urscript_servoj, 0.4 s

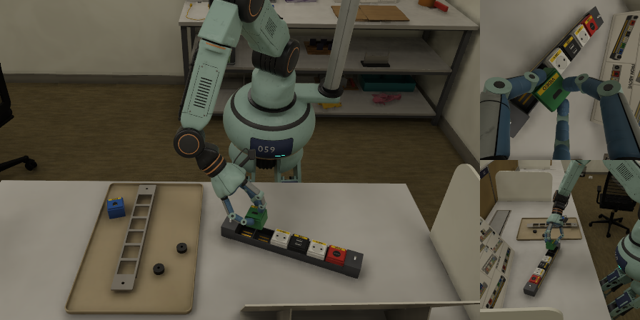R joints 30 35 112 62 58 -81, 427 -66 114, 23 67 -70, 97 -8 24, 33, tips 0 -29 147, 10 6 141, -25 20 147. Torso joints 244. Base. Camera 1164 -128 855, -79 2 -62, 1 100 2
servoj([0.5268, 0.6050, 1.9525, 1.0838, 1.0173, -1.4135])
rq_move(196)
set_thumb([0.000, -0.029, 0.147])
set_index([0.010, 0.006, 0.141])
set_middle([-0.025, 0.020, 0.147])
set_torso([0.244])
set_base([0.000, 0.000, 0.0000])

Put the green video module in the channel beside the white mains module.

servoj([0.4646, 0.6615, 1.8843, 1.0541, 1.0352, -1.4047])
rq_move(223)
set_thumb([0.000, -0.015, 0.142])
set_middle([-0.015, 0.001, 0.141])
set_base([0.000, 0.000, 0.0001])
